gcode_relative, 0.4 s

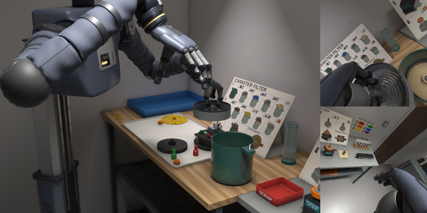R 448 -278 1362, 0 0 -100, 100 0 0, 96, tips 15 -12 123, 21 106 124, 4 106 125, -13 107 122, -28 104 102. L 417 334 1105, -1 1 -100, -73 -68 0, 11, tips 16 -32 125, 24 -55 125, 6 -60 125, -10 -42 56, -22 -42 51. Base. Camera 667 -1116 1578, -29 91 -31, 95 31 -1

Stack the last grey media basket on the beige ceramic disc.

T2 G91 G1 X69.5 Y-58.9 Z1.4 A-0.1 B-0.1 C-15.6 S0.0
